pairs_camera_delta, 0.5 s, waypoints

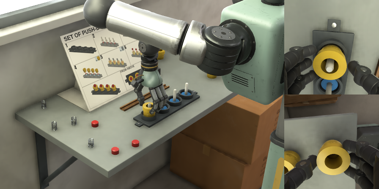R 388 -102 2012, -2 88 48, 74 34 -59, 45, tips 0 -29 145, 23 25 146, 0 33 147, -23 26 146. L 26 39 1729, 0 89 45, -74 -30 60, 56, tips 0 35 145, 23 -32 146, 0 -39 147, -23 -31 146. Base. Camera 942, 3 -87 -49

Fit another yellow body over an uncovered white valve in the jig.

R: position x=-63 y=-20 z=-72 rotation rx=-0.4 ry=+0.0 rz=-0.1 grip=-15 thumb thumb_x=+0 thumb_y=+10 thumb_z=-2 index index_x=+0 index_y=-3 index_z=+0 middle middle_x=+0 middle_y=-13 middle_z=-2 ring ring_x=+0 ring_y=-3 ring_z=+0 | L: position x=-52 y=-32 z=-28 grip=+3 thumb thumb_x=+0 thumb_y=+1 thumb_z=+0 index index_x=+0 index_y=-2 index_z=+0 middle middle_x=+0 middle_y=+0 middle_z=+0 ring ring_x=+0 ring_y=-3 ring_z=+0 | base forward=+0 left=+0 turn_left=+0.0
